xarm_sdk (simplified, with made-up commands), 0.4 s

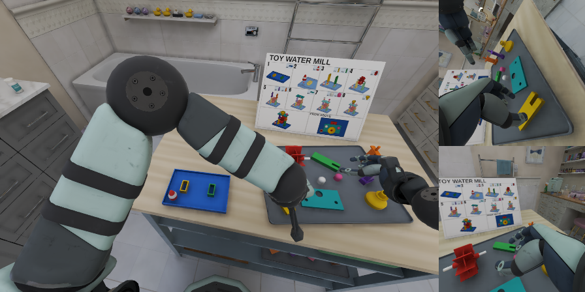R 484 -270 151, 47 57 -67, 77 -64 -1, 27, tips 12 12 104, 13 67 106, 6 36 62, -9 34 55. L 402 -136 63, 20 14 -97, -56 83 1, 22, tips 13 -15 105, 13 -64 105, 5 -37 62, -9 -34 56. Base. Head 12 48. Camera 130 13 549, 65 14 -74, 21 -98 0
right.set_servo_cartesian([484.0, -269.9, 151.5, -179.2, -47.6, 49.8])
right.set_gripper_position(288)
right.move_thumb(12.4, 11.6, 104.3)
right.move_index(13.0, 66.9, 105.5)
right.move_middle(5.6, 36.2, 62.2)
right.move_ring(-8.7, 34.0, 55.1)
left.set_servo_cartesian([402.1, -136.4, 62.7, 179.5, 14.0, -146.1])
left.set_gripper_position(233)
left.move_thumb(12.5, -15.4, 104.7)
left.move_index(12.6, -63.6, 105.0)
left.move_middle(5.2, -36.8, 62.3)
left.move_ring(-8.6, -33.5, 55.6)
base.move(0.0, 0.0, 0.0)
head.move(11.9, 48.0)

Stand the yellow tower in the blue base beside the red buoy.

right.set_servo_cartesian([484.1, -269.6, 151.5, -179.3, -47.6, 49.9])
right.set_gripper_position(286)
right.move_thumb(12.7, 11.8, 104.3)
right.move_middle(5.6, 36.2, 62.3)
right.move_ring(-8.7, 34.0, 55.3)
left.set_servo_cartesian([404.2, -136.3, 53.3, 179.5, 14.0, -146.0])
left.set_gripper_position(298)
left.move_thumb(12.5, -9.9, 104.7)
left.move_index(12.6, -69.1, 105.0)
left.move_middle(5.2, -36.9, 61.7)
left.move_ring(-8.6, -33.5, 55.7)
base.move(0.0, -0.1, 0.0)
